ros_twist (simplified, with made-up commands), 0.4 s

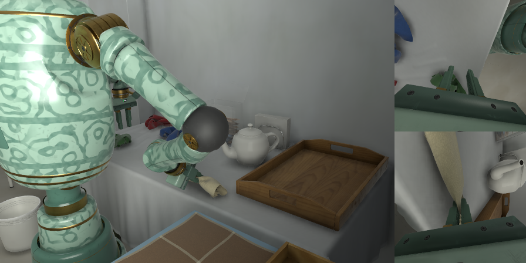R 335 -255 27, 76 0 -65, 65 -1 76, 6. L 363 190 125, 0 0 -100, -100 0 0, 31. Base. Camera -334 -904 495, 68 66 -31, 68 -73 -5

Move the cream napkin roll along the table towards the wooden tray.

right_twist: {linear: {x: -0.028, y: -0.028, z: -0.009}, angular: {x: 0.00, y: 0.00, z: 0.00}}
right_gripper: {position: 0.006}
left_twist: {linear: {x: 0.000, y: 0.000, z: 0.000}, angular: {x: 0.00, y: 0.00, z: 0.00}}
left_gripper: {position: 0.031}
cmd_vel: {linear: {x: 0.000, y: 0.000}, angular: {z: 0.000}}
